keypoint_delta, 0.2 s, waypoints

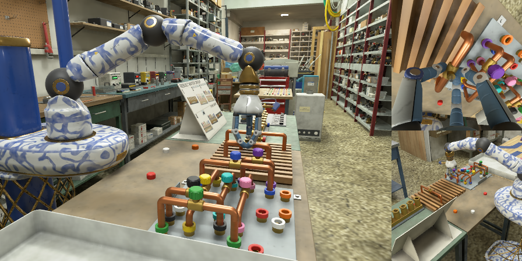R 153 245 801, -4 99 -13, -30 -13 -94, 11, tips 0 -30 146, 4 2 146, -6 2 145. Base. Camera 338, 0 24 97, 100 1 0

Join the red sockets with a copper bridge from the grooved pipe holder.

R498455485500501506502498488t500521491i475486479m524487481 B500500500
